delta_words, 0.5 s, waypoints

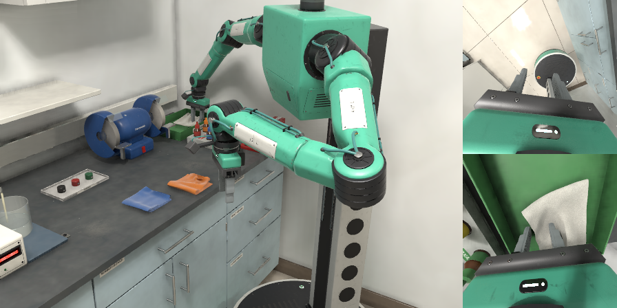R -165 806 2308, -7 100 3, -84 -8 53, 38. L -9 588 1121, 0 100 1, -27 0 96, 54. Base. Camera 832, 0 39 92, 100 -1 0

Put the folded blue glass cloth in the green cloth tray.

R right 7 down 1 near 4 tipaway 0 open 10 L right 0 B500500500
